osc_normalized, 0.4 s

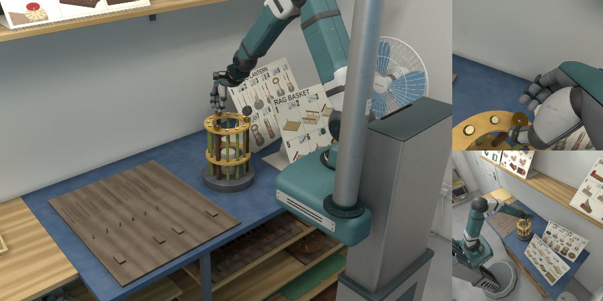R 627 -31 1111, 8 19 -98, 93 -36 0, 32, tips 15 23 124, 24 70 125, 6 70 125. Base. Camera -541 906 1764, 67 -56 -48, -65 -76 -2

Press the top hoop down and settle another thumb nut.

[-0.003, 0.000, 0.069, 0.000, 0.000, 0.000, 0.34, 0.000, 0.000, 0.000, 0.000, 0.000, 0.000, 0.000, 0.000, 0.000, 0.000, 0.000, 0.000]
